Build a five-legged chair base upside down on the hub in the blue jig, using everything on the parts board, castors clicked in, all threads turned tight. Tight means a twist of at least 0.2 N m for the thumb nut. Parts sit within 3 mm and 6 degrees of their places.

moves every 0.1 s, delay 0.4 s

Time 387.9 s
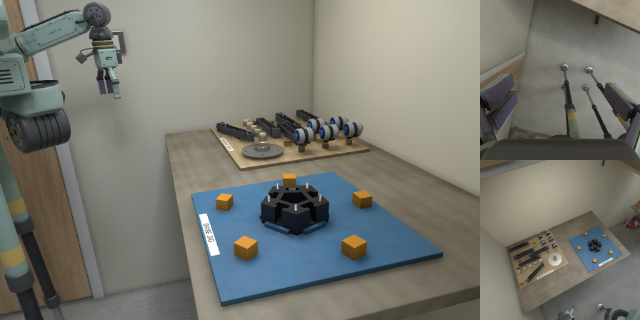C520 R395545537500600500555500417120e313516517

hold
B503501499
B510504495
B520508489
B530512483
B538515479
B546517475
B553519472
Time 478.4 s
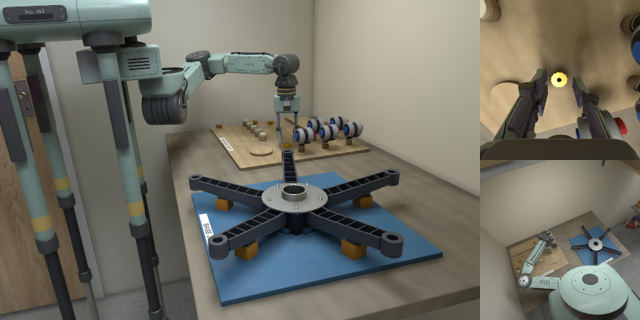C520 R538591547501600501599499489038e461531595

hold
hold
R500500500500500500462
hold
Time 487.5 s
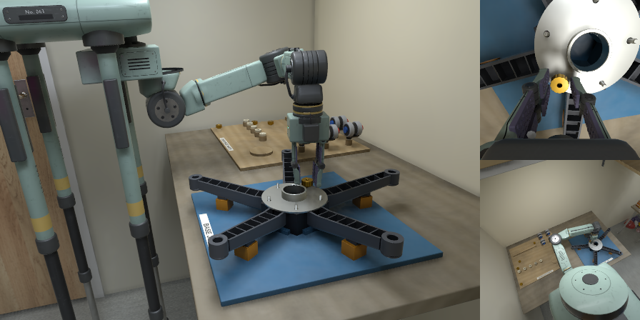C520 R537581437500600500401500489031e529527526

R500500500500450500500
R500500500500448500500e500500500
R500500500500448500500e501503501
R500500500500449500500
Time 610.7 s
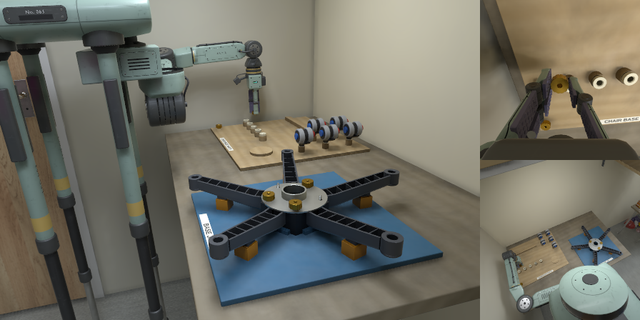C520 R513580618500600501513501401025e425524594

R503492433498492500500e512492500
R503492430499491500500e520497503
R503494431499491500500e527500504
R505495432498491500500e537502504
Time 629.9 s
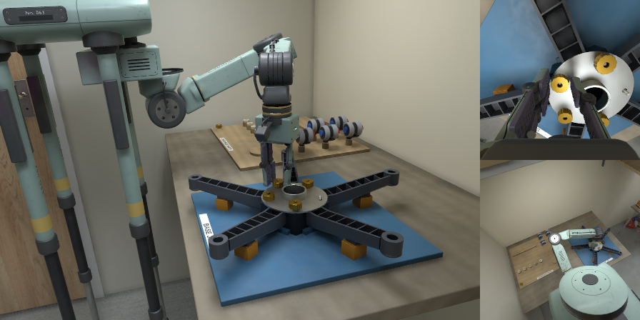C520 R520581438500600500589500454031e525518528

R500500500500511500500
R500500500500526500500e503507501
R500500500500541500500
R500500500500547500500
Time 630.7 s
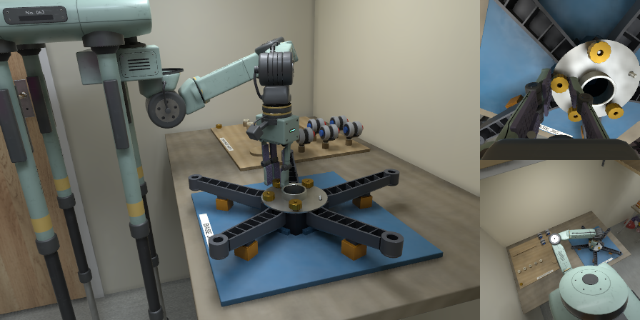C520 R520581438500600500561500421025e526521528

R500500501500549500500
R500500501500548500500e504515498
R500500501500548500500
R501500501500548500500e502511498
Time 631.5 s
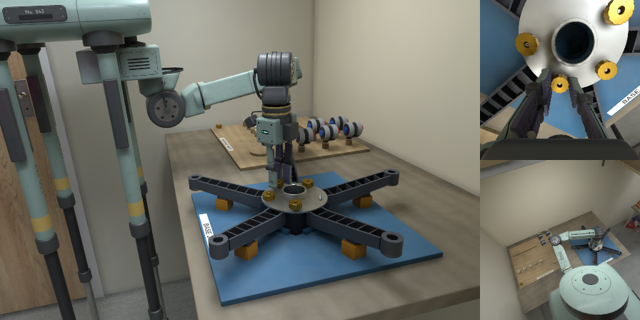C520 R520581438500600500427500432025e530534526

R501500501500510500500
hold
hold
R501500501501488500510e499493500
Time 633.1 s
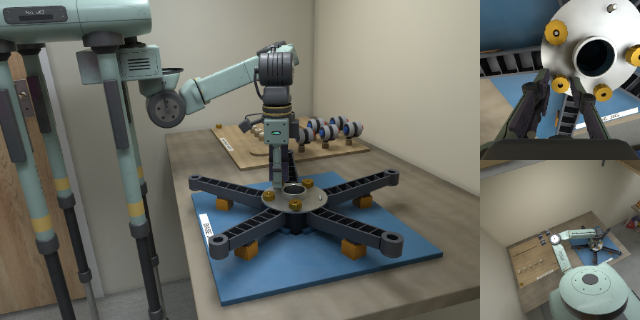C520 R520581438500600501493501400031e527523528

R500500500500450500500e500502501
R500500500500470500500
hold
hold
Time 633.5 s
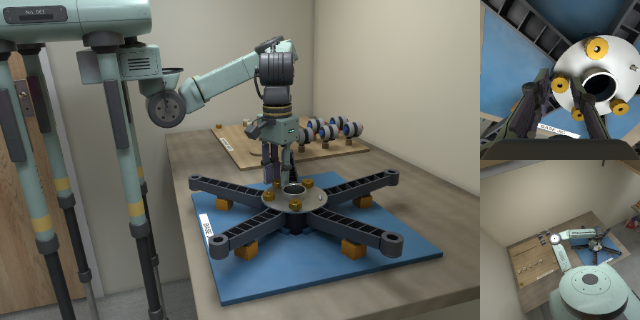C520 R520581438500600500569501427031e526520528

R500500500500500500500
hold
R500500500500500500490
R500500500500504500500
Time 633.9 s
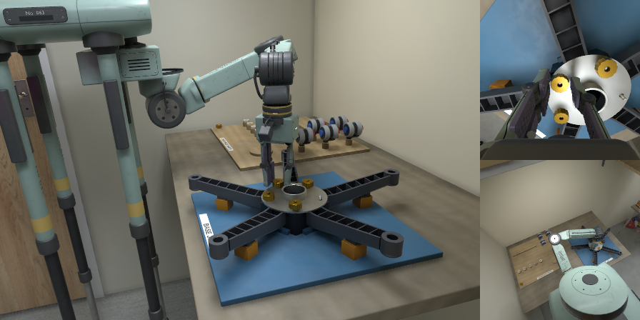C520 R520581438499600500590501457031e526520528

R501500500500510500500
R500500500500526500500
R500500500500541500500
R500501500500547500500e505514499
R500501500500548500500
R500501500500549500500
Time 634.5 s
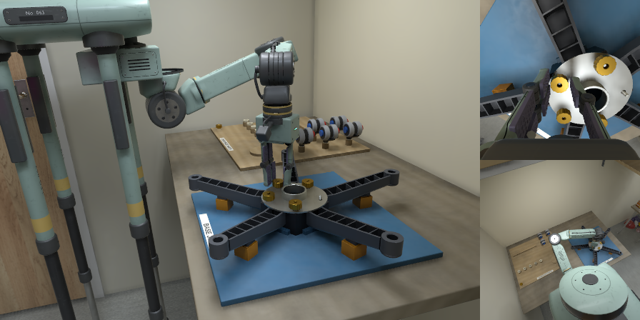C520 R520581438500600500585501447028e526521528

R500501500500548500500
R500501500500549500500e504514499
R500500501500548500500
R500500501500548500500
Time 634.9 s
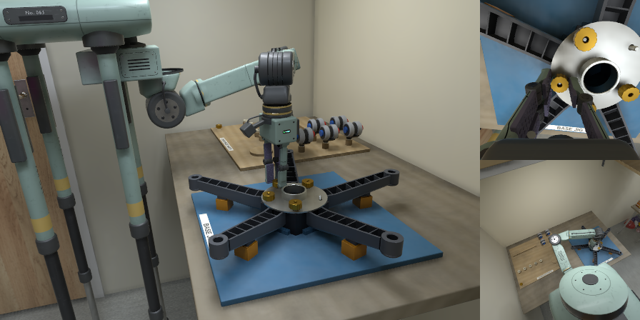C520 R520581438500600500530500404025e528527527

R500500501500549500500e502511499
R500500501500548500500e499496502
R501500501500548500500e498492502
R501500501500548500500
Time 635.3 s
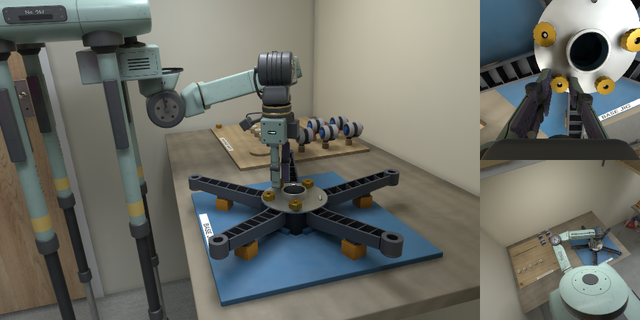C520 R520581438500600500457500410025e530534526

R501500501500546500500
R501500501500528500500
R501500501500509500500
hold
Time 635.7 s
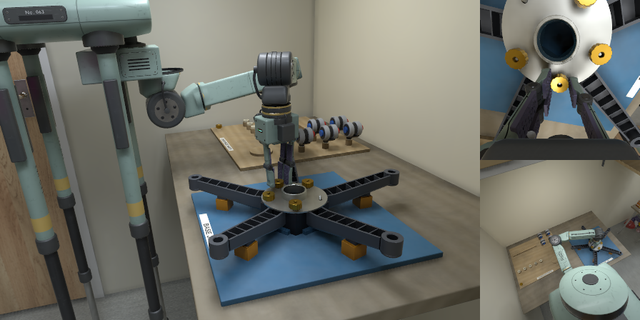C520 R520581438500600500408500462025e530535526

hold
R501500501501488500510e499493501
R501500501501475500506
R501500500500461500500
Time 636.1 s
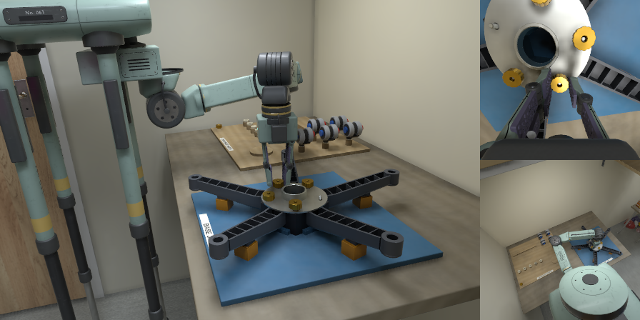C520 R520581438500600500400500496025e531538526

R500500499500451500500e497486503
R500500500500446500500
R500500500500446500500e496484503
R500500500500446500500
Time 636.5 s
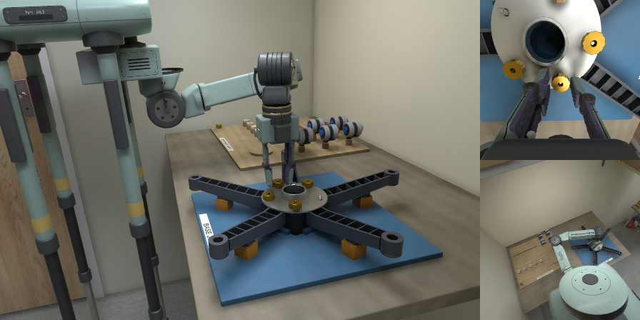C520 R520581438500600501404500471031e531536526

R500500500500445500500e495483503
R500500500500446500500
R500500500500447500500e493480502
R500500500500446500500e495486502
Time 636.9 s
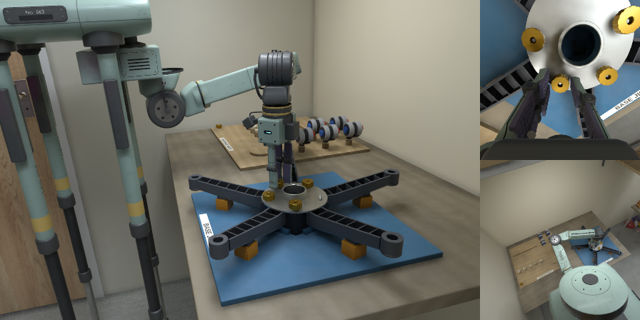C520 R520581438500600500454500411031e529530527

R500499500500447500500e499498502
R500500500500446500500
R500500500500450500500
R500500500500468500500
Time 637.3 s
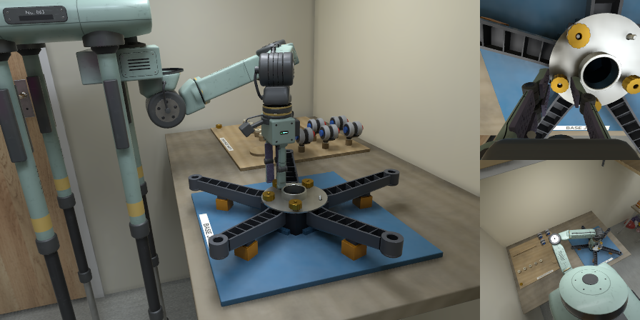C520 R520582438500600500533500406031e527522528

hold
hold
hold
R500499500500504500490
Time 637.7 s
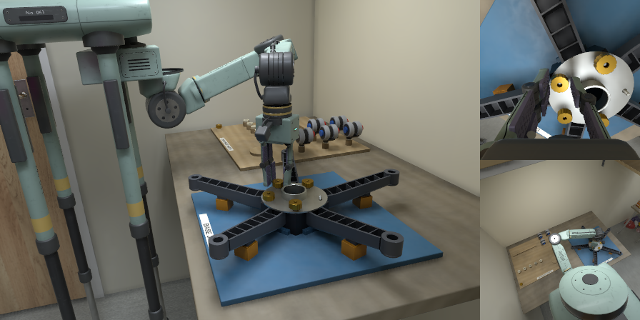C520 R520581438499600500589501454031e526519528

R500499500500510500500
R500500500500526500500
R500500500500541500500
R500500500500547500500e506516500
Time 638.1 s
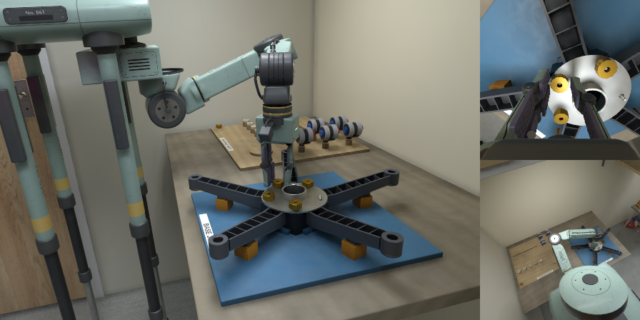C520 R520581438499600500590501457031e525518528

R500500500499548500495
R500500500500549500500e504513499
R500500500500548500500
R500500500500548500500
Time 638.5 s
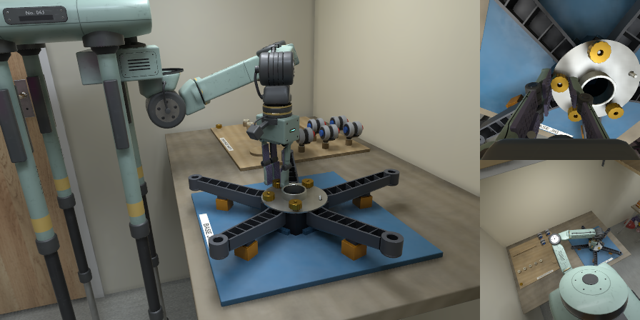C520 R520581438499600500562501421025e527523528

R500500500500548500500e504514498
R500500501500549500500
R500500501500548500500e503513499
R501500501500549500500e501506499
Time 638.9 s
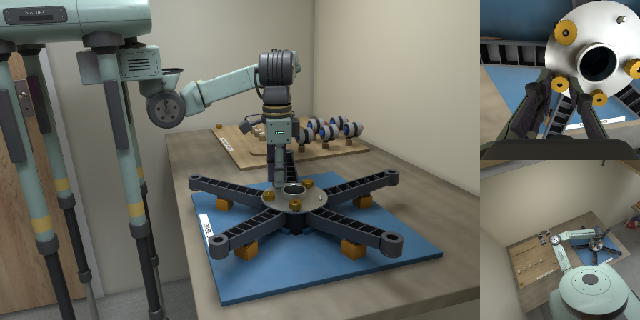C520 R520581438500600500493500400025e529529527

R501500500500548500500e499495502
R501500500500549500500e499496502
R501500501500545500500
R501500501500527500500
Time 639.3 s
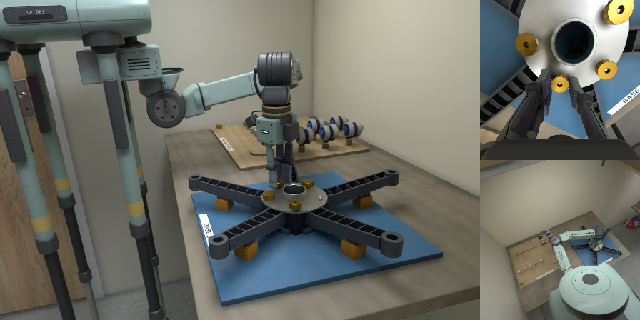C520 R520581438500600500427500431025e531536526

R501500501500510500500
hold
hold
R501500500500488500510
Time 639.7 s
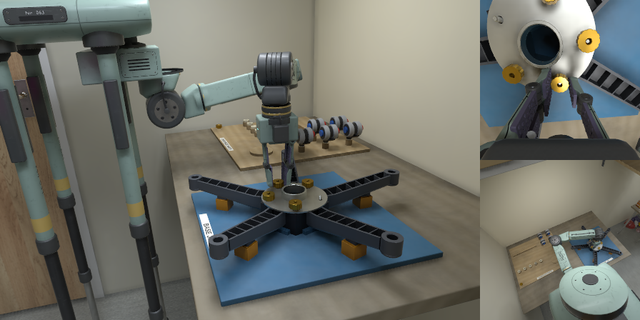C520 R520581438500600500400500492025e531536526

R501500500500474500506e498490502
R501500501500461500500
R500500500500451500500
R500500500500446500500e496484502
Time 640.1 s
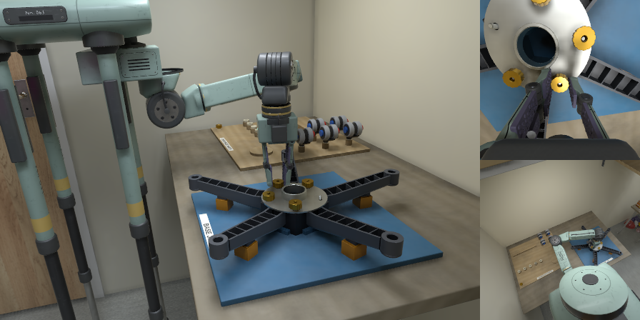C520 R520581438500600500400500494025e531537526

R500500500500447500500
R500500500500447500500e495483503
R500500500500446500500
R500500500500447500500e494482502
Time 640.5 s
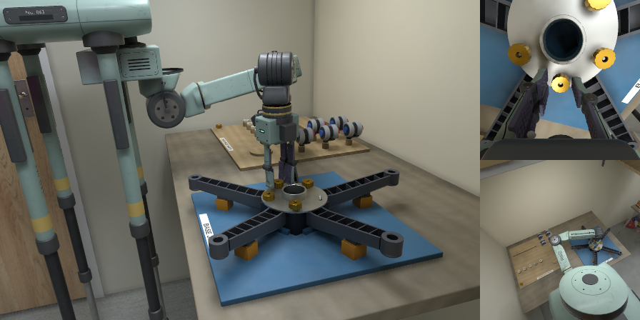C520 R520581438500600500423500436034e530533527

R500500500500446500500
R500499500500447500500e499497501
R500500500499447500500
R500500500499448500500
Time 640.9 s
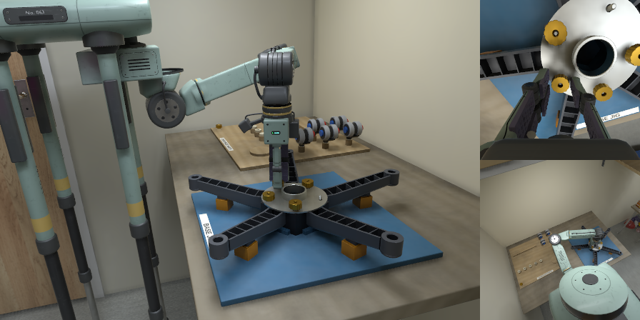C520 R520581438500600501494501400031e528525528

R500500500500451500500
R500500500500468500500
hold
hold
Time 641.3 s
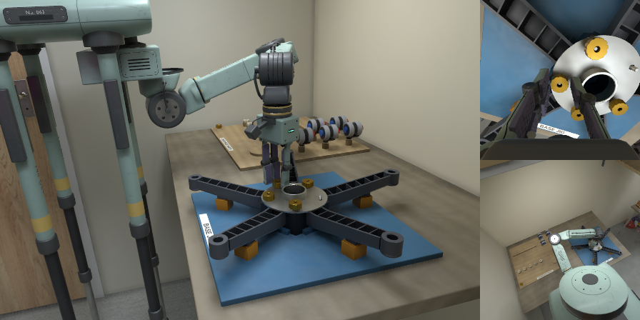C520 R520582438500600500568500427031e526521528

hold
R500500500500504500484
R500500500500510500500
R500500500500525500500
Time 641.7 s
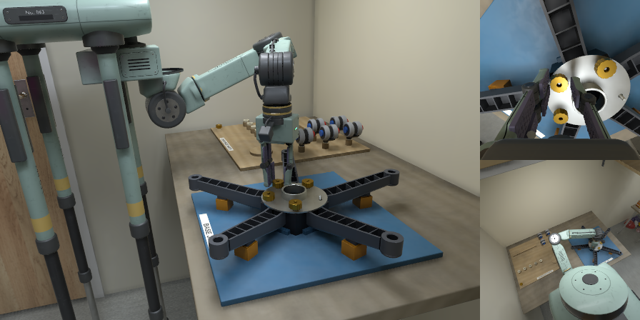C520 R520581438500600500591500458031e525517528

R500500500500538500500e505513499
R500500500500544500500
R500500500500544500500
R500500500500545500500e504512498
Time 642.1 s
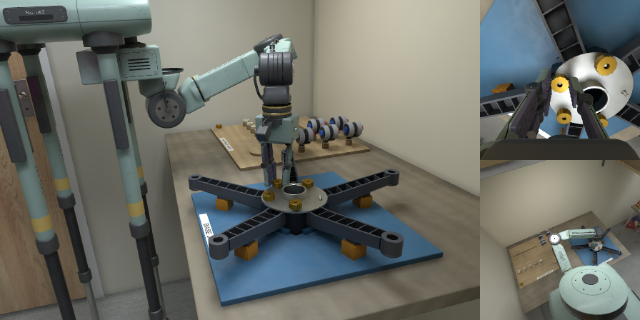C520 R520581438500600500585500447026e525518528

R500500500500545500500
R500500500500544500500
R500500500500545500500
R500500500500546500500e503511498
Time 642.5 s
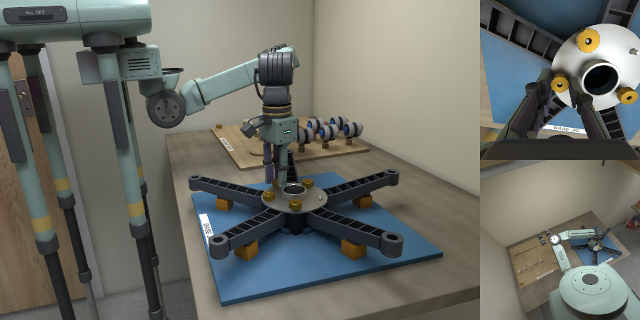C520 R520582438500600500534500406025e528525528

R500499500500542500500
R500499501500526500500
R501499501500510500500
hold
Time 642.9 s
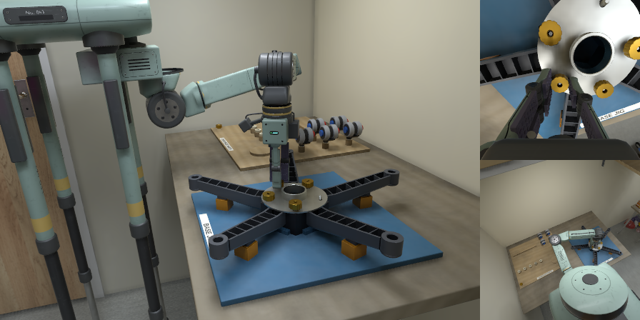C520 R520582438500600500467500405025e530531527

R501500500
R501500500500504499500
R501500500500522499500
R501500500500542500500e502509498
